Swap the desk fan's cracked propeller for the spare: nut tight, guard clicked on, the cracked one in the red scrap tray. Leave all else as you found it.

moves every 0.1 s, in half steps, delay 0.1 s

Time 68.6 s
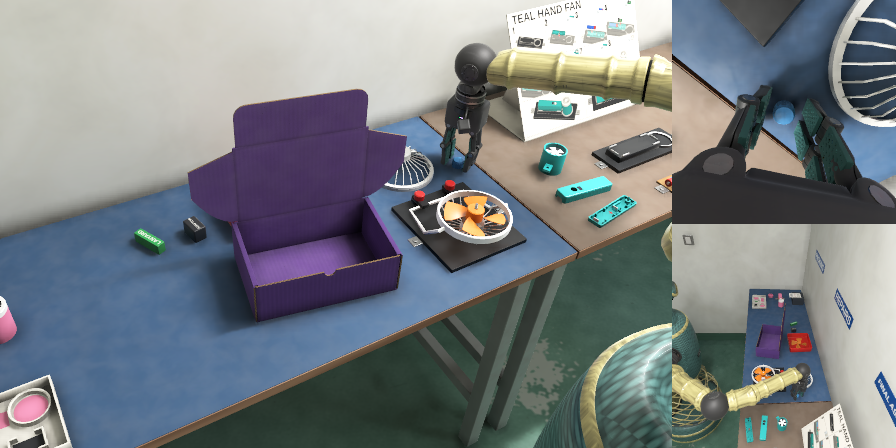C541 R585719560500600500415500553041e687644498

hold
hold
hold
hold
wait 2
R499470496500492500500
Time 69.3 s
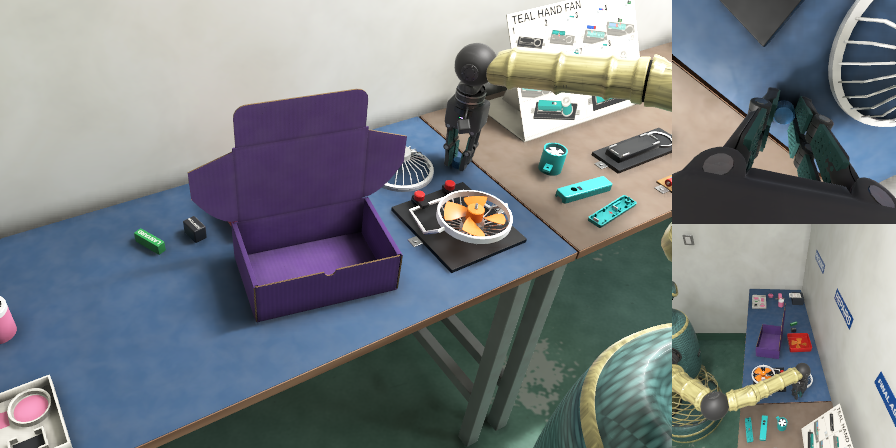C541 R585719560500600500415500553023e687644498

R499442485500480500500
R498426456500458500500
R496428427500434500500
R496436409500418500500
R495444398498410500500
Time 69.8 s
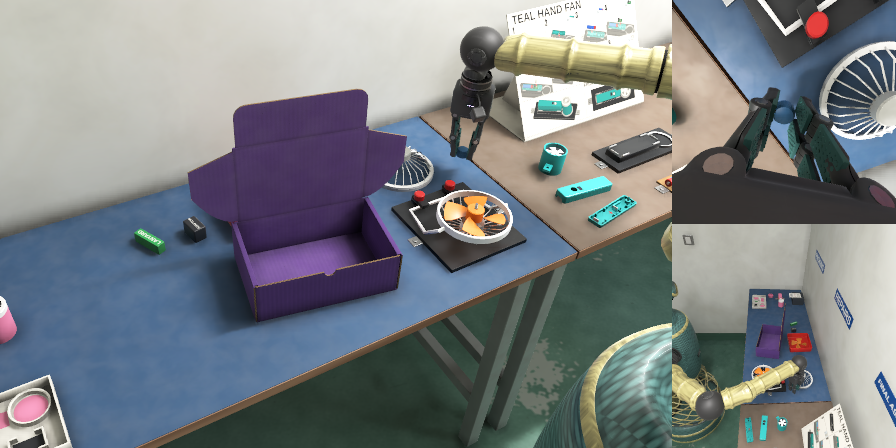C541 R585705551500600500403500523023e691639495

R493452394498406500500
R494458390496406499500e529498490
R497466388496406499500e526504494
R495472388498406500500
R494482390498414500500
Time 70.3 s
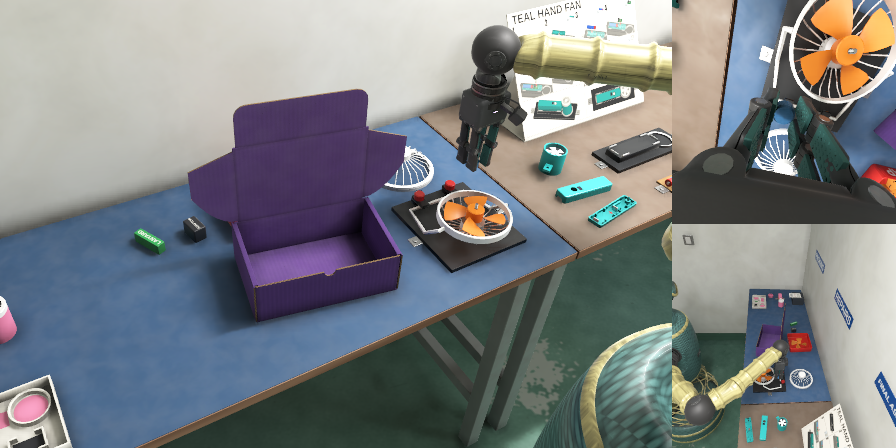C541 R584692521500600501421500439023e700637492

R493494394498422500500
R495514423496442499500
R498528454496462499500
R498524481498482500500
hold
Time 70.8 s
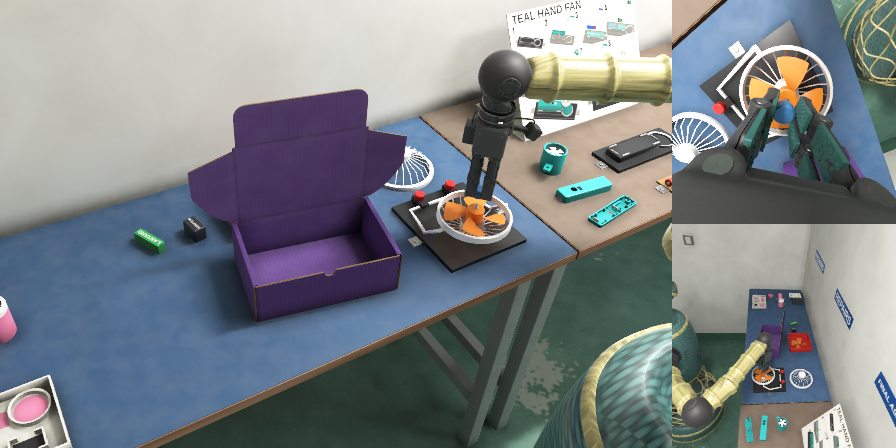C541 R583693498500600500471500404023e703638491

hold
hold
R498510502500510500500
R498518502500518500500
R498520502500512500500
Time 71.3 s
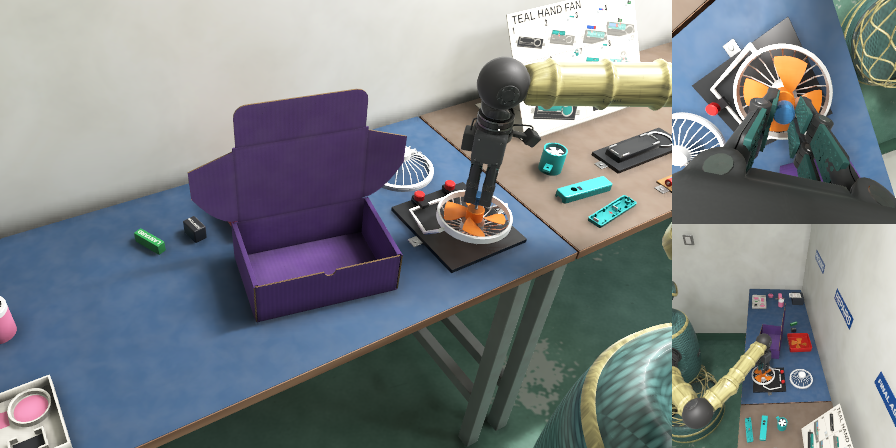C541 R583695498500600500468500405023e703638492

R498518500
R500516500
hold
hold
R500502500
